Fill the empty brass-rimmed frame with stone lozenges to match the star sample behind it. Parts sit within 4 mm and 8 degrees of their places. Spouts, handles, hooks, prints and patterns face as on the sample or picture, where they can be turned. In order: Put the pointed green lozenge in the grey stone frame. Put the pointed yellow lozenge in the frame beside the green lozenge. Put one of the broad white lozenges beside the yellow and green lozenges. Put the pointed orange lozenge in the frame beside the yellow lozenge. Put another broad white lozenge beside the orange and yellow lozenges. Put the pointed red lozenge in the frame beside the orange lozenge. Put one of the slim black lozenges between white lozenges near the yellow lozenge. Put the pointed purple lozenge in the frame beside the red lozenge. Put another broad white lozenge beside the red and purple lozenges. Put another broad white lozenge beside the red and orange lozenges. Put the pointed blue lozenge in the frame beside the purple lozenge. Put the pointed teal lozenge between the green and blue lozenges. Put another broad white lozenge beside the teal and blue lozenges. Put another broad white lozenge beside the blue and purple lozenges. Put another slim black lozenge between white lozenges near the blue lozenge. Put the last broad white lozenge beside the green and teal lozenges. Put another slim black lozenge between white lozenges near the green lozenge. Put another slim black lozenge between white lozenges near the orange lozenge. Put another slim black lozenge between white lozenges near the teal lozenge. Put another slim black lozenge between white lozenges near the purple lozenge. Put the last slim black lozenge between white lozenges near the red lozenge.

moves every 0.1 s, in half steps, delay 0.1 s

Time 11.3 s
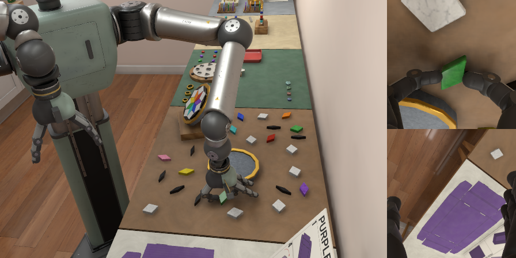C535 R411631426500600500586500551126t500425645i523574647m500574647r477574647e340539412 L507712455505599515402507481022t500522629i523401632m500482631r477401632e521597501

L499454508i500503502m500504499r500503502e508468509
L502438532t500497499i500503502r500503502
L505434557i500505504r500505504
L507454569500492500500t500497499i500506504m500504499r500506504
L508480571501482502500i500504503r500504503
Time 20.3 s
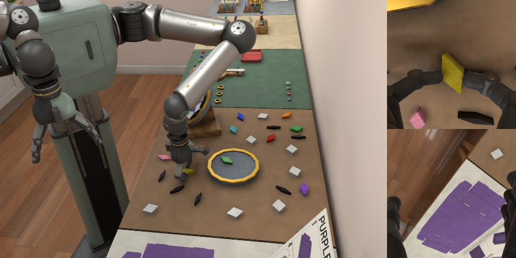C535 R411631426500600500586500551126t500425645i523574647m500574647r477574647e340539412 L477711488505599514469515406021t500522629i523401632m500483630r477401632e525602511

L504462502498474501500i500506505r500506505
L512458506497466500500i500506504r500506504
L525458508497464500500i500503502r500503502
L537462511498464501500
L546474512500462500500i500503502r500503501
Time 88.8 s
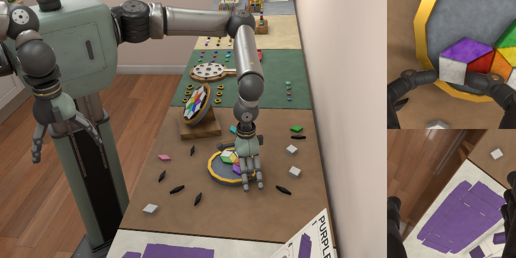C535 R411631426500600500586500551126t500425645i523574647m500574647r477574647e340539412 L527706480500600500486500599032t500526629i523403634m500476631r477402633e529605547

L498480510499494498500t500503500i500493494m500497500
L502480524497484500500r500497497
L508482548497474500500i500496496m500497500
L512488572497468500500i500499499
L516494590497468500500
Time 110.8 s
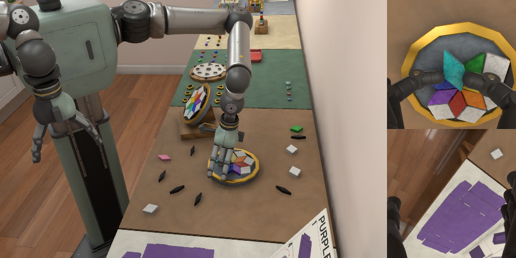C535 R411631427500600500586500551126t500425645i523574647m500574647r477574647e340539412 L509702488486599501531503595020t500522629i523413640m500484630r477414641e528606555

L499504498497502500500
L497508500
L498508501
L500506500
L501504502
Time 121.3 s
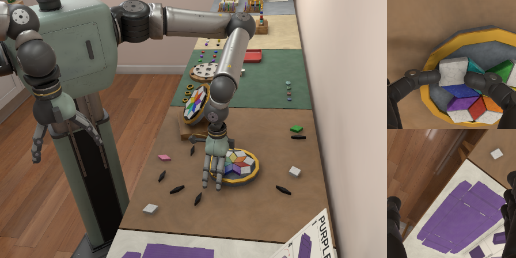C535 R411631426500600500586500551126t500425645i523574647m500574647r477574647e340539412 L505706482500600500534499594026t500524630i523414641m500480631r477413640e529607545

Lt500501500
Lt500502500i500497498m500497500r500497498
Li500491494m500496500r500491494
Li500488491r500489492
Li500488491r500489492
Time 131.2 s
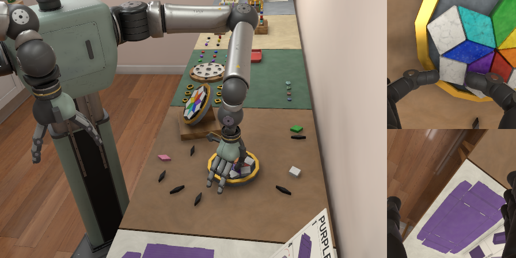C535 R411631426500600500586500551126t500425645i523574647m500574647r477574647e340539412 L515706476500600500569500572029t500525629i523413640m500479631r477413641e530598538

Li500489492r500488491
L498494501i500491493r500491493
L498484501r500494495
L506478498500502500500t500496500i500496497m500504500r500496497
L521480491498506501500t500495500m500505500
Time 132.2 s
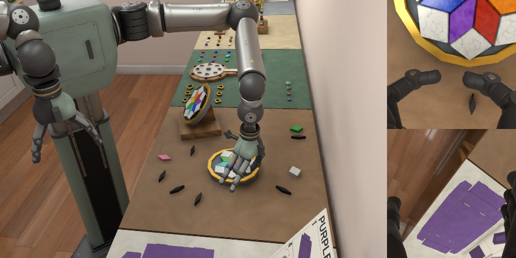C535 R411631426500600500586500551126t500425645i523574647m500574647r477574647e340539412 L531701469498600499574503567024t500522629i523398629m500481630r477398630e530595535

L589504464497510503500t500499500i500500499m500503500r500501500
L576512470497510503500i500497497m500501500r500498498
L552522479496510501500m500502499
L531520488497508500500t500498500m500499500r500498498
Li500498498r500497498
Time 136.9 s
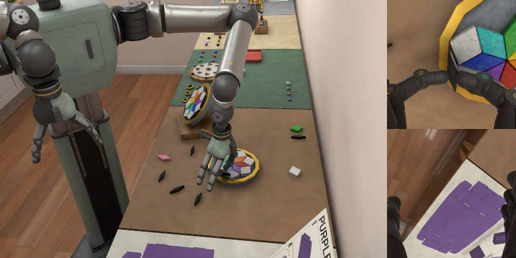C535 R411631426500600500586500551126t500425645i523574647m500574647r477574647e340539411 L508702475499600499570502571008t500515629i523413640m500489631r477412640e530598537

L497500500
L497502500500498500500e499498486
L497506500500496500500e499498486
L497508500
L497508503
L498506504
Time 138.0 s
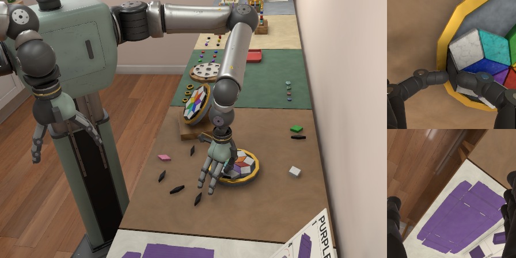C535 R411631426500600500586500551126t500425645i523574647m500574647r477574647e340539412 L508706475499600499569502572008t500515629i523413640m500489631r477412640e530598536

hold
Lt500499500m500502499
Lt500500499m500501500
Lt500501500m500499500
hold
Lt500502500m500498500
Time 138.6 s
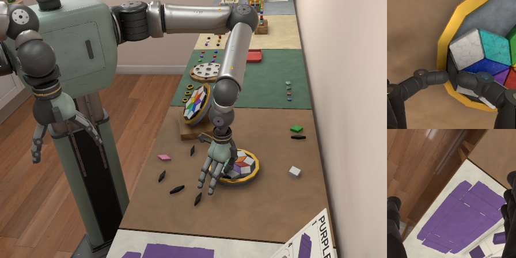C535 R411631426500600500586500551126t500425645i523574647m500574647r477574647e340539412 L508706475499600499569502572008t500515629i523413640m500489631r477412640e530598536

Li500492495m500497500r500493495
Lt500501500i500489492r500490493
Li500488491r500489493
L497494500i500491493r500492494
L496486501r500495496
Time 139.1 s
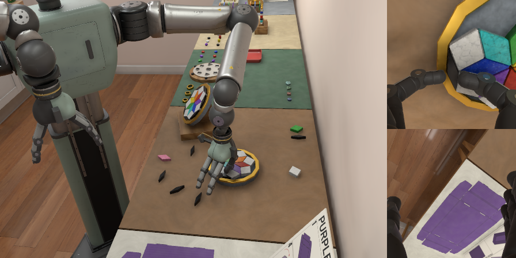C535 R411631426500600500586500551126t500425645i523574647m500574647r477574647e340539412 L508706475499600499569502572013t500516629i523404634m500486631r477403634e530598536

L505480503t500503500i500497497m500497500r500497497
L522478505t500506500i500498499m500493500
L545482505500502500500t500509500m500490500r500498499
L569490506498502501500t500511501m500490500
L587496510498502501500
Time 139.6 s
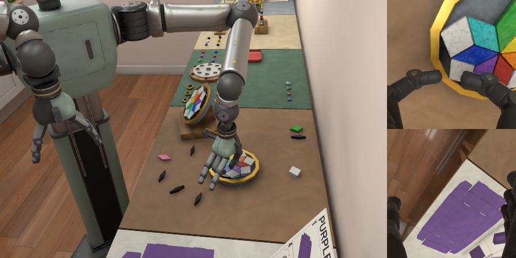C535 R411631426500600500586500551126t500425645i523574647m500574647r477574647e340539412 L513702475499600498569502572023t500521629i523397629m500480631r477398629e530596540

L596498511498502501500
L597496509498502501500t500502500
L596496511498502501500e502492496
L596498511
L597498509499502498500
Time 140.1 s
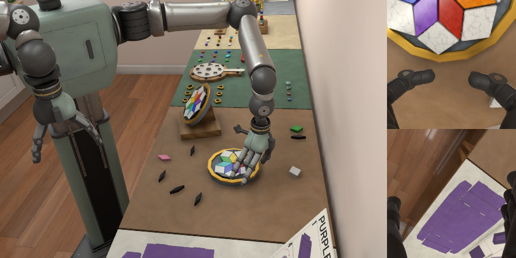C535 R411631426500600500586500551126t500425645i523574647m500574647r477574647e340539412 L539701478496600497571505571038t500529629i523397629m500473631r477397629e530595544

L593502510497502500500
L587506510498502501500
L573512508500502500500
L551520506499502498500
L527518504499502498500
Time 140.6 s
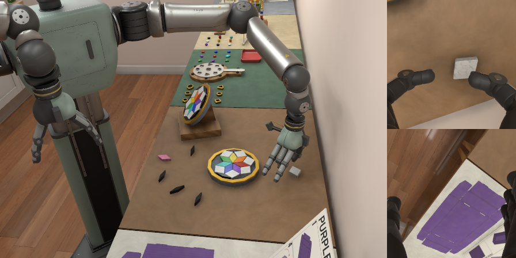C535 R411631426500600500586500551126t500425645i523574647m500574647r477574647e340539412 L564703480495600496572507569038t500529629i523397629m500473631r477397629e530597537

L510506502
hold
hold
L496498501
hold
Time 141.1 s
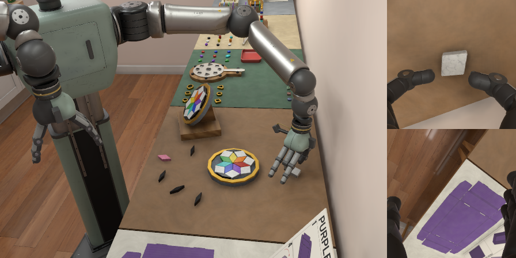C535 R411631426500600500586500551126t500425645i523574647m500574647r477574647e340539412 L568706481495600495572507569038t500529629i523397629m500473631r477397629e529598535

hold
L496498501
hold
hold
hold
L497510500t500498500m500502500
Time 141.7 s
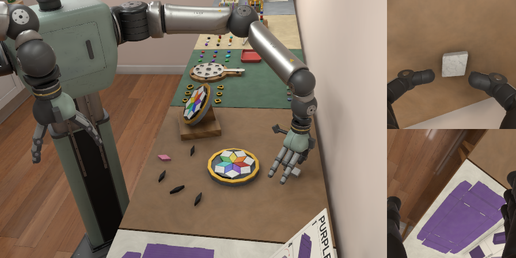C535 R411631426500600500586500551126t500425645i523574647m500574647r477574647e340539412 L568706481495600495572507569038t500529629i523397629m500473631r477397629e529599535

L498522501
L498522501500502500500
L498518501
L497510500
L497504500
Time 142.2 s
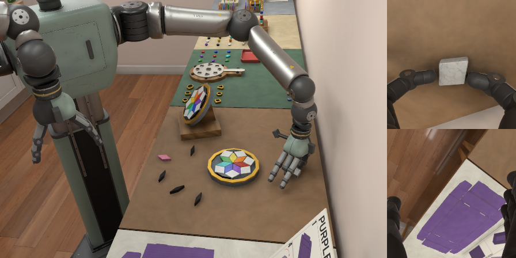C535 R411631426500600500586500551126t500425645i523574647m500574647r477574647e340539412 L568711481495600496573507568034t500527629i523397629m500475631r477397629e529601533

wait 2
Lt500499500m500502500
Lt500496500m500505500
Lm500505500
Lt500496500m500505500
Lt500501499m500501499
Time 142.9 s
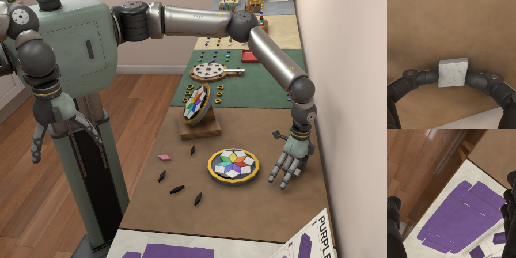C535 R411631426500600500586500551126t500425645i523574647m500574647r477574647e340539412 L568712480495600495573507568028t500525630i523397629m500479631r477397629e529602533

Lt500499498i500503502m500504497r500503503
L496494501i500506505r500506505
L496478501500502500500t500497499i500506505m500504499r500506505
L491458502500506500500i500506505r500506504
L469440507502510499500i500506505r500506505
L446436513503514497500t500497499i500507505m500504499r500507505e501464546
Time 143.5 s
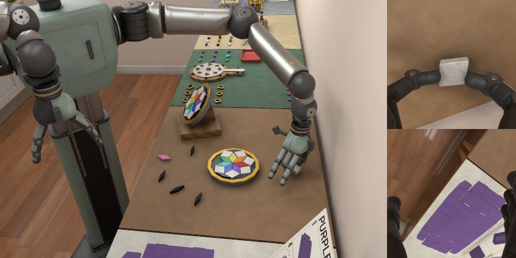C535 R411631426500600500586500551126t500425645i523574647m500574647r477574647e340539412 L567706480495600496575507566026t500524629i523405635m500480630r477405635e529599534

Re503502500 L423454518502514499500i500504503r500506504e500472554
L405478522502514499500r500502501e498488552
L398492523502514499500i500501501m500505498r500502501e498494545
L397500521502514499500i500501500r500503501
L398498520502514499500i500499499r500503502
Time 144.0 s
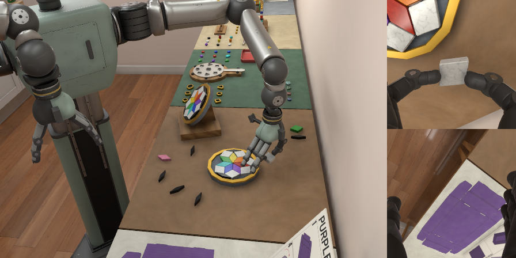C535 R411631427500600500586500551126t500425645i523574647m500574647r477574647e340539412 L544698486497600498583504555026t500524629i523409639m500481631r477410639e529594550

L398500523502514499500
L398500523502514499500i500502501
L399498522502514499500
L401502520502514499500
L410506518502514499500i500503501
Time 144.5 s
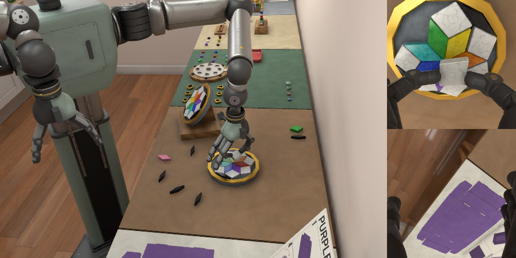C535 R411631426500600500586500551126t500425645i523574647m500574647r477574647e340539412 L517699491499600499590501544026t500524629i523411640m500481631r477413641e528595557

L430514515502514499500
L452518510502514499500e505504481
L474512506500508500500e504496486
Le501498494
hold
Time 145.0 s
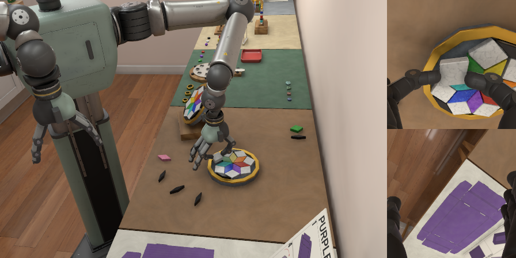C535 R411631426500600500586500551126t500425645i523574647m500574647r477574647e340539412 L503702494500600500594500534026t500524629i523414640m500481631r477413641e529596553

hold
hold
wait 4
L498500501
L496504501500502497500
L494506499
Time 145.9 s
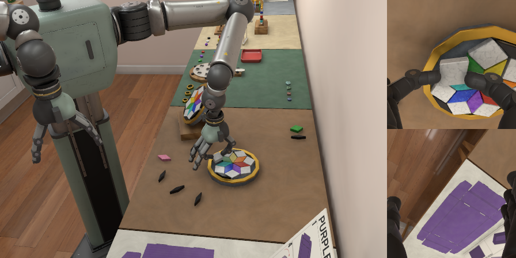C535 R411631426500600500586500551126t500425645i523574647m500574647r477574647e340539412 L503702494500600500594500534026t500524629i523414640m500481631r477413641e528596554

L496508501
L498506501
L500504500
L502504499
L500508500
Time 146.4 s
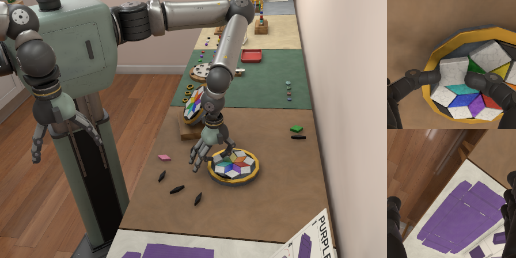C535 R411631426500600500586500551126t500425645i523574647m500574647r477574647e340539412 L503704494501600500594499533026t500524629i523414640m500481631r477413641e529597552

L497506500
hold
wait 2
L498498501t500498499m500502499
Lt500500499m500501500
Lt500501500m500499500
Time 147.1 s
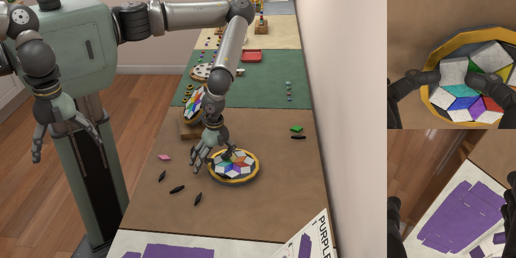C535 R411631426500600500586500551126t500425645i523574647m500574647r477574647e340539412 L504706494501600500594499533026t500524629i523414640m500480631r477413641e529597552

hold
Lt500502500i500498499m500497500r500498499
Li500492495m500496500r500492494
Lt500501500i500488492r500489492
Li500488492r500489492
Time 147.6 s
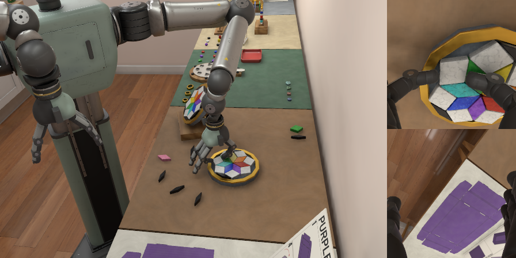C535 R411631426500600500586500551126t500425645i523574647m500574647r477574647e340539412 L504706494501600500594499533030t500526629i523410638m500477631r477409638e529597552

L497494500i500491493r500492493
L497486500i500495496r500495496
L489480499500504500500t500495500i500497497m500504500r500497497
L475478497500512503500m500505500
L453482492500516503500t500495500m500505500
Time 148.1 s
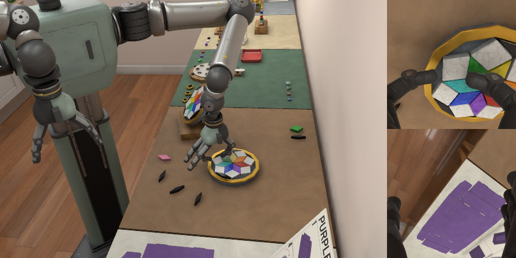C535 R411631426500600500586500551126t500425645i523574647m500574647r477574647e340539412 L502703494500600500595500531029t500524629i523399630m500478631r477398630e529597552

L428490486500520503500
L409496483500522503500t500500499i500500501m500503499r500501501e505502427
L401496479500522503500t500501500i500499500m500501500r500499500e504504412
L401498479500522503500e499506403
L400500480501520504500t500499500i500502502m500503499r500502502e489510393
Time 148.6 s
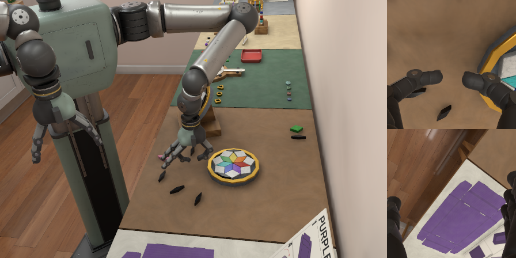C535 R411631426500600500586500551126t500425645i523574647m500574647r477574647e340539412 L481701489498600500599502512021t500522629i523397629m500482630r477397629e530597537

L401502482499520506500t500499500i500501501m500499500r500501500e480514395
L407506483498522504500t500498500m500499500r500499499
L423514487500522503500
L446522490501522504500r500496496
L469520494500516503500r500497497
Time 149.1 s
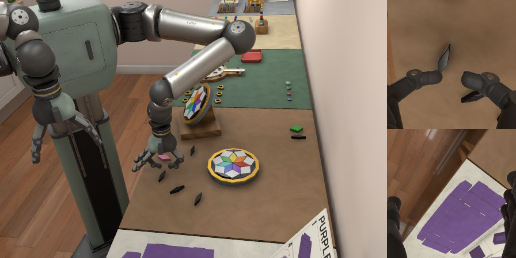C535 R411631426500600500586500551126t500425645i523574647m500574647r477574647e340539412 L458704484494600501600506492021t500520629i523398630m500482630r477400631e524602510

L489508499
L497500503498502501500r500498498
hold
hold
L497512500
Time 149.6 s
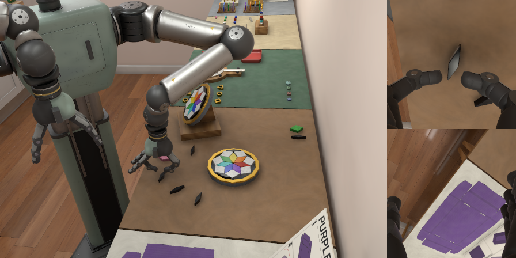C535 R411631426500600500586500551126t500425645i523574647m500574647r477574647e340539412 L455706484493600501599507486020t500520629i523398630m500482630r477400632e522604506

L497524500t500498499i500501501m500503499r500498499
L498526501t500499500i500500499m500501500r500497497
L500520503500500500500
L500512503t500498499i500501501m500503499r500502502
L498506501t500501500i500497498m500500501r500499499
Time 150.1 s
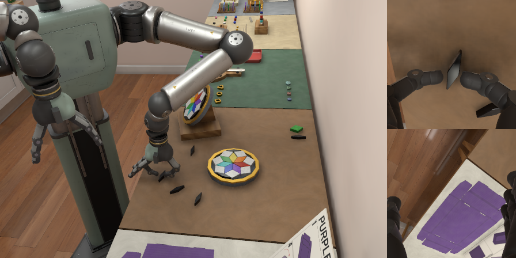C535 R411631426500600500586500551126t500425645i523574647m500574647r477574647e340539412 L455711483493600501599507486018t500519629i523401632m500483630r477398630e522608506

L498502501t500498499i500497498m500503499r500501501
Lt500500501i500497497m500500501r500499499
Lt500499500m500502499
Lt500498500i500502502m500503499r500501500
Lt500497500i500499499m500502500r500498498
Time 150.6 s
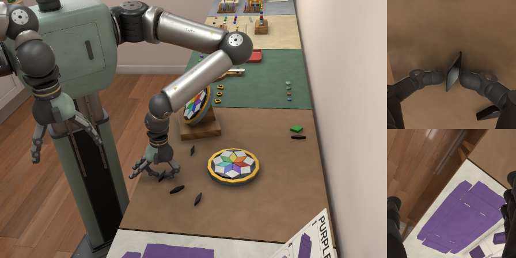C535 R411631426500600500586500551126t500425645i523574647m500574647r477574647e340539412 L455712483493600501599507486015t500518629i523398630m500485630r477400631e522609507

Lt500495500m500504501
Lm500504501
Lt500501500m500500501
Lt500500499i500498498m500502498r500497498
Lt500499498i500501501m500503497r500501501
